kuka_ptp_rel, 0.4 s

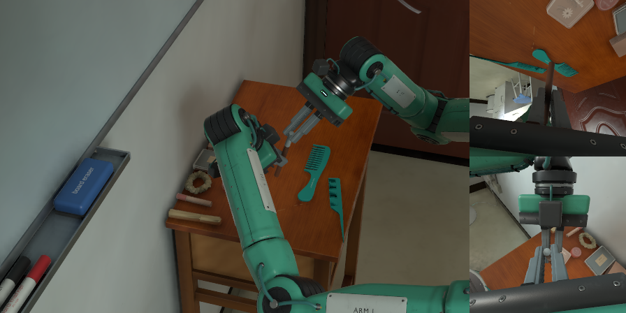R joints 36 43 -13 132 -115 89 -12, 537 -213 215, 56 49 -67, 80 -52 29, 11. L joints 64 -7 -50 69 -96 92 102, 564 -212 146, -35 -58 -74, 65 -71 26, 10. Torso joints 537. Camera 243 1050 1191, 25 -74 -62, -95 -30 -2

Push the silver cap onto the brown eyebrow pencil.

R: PTP_REL {A1 -1.79, A2 0.18, A3 -0.05, A4 -0.45, A5 -0.89, A6 -1.54, A7 -1.23}
R: GRIP(0.0)
L: GRIP(0.0)
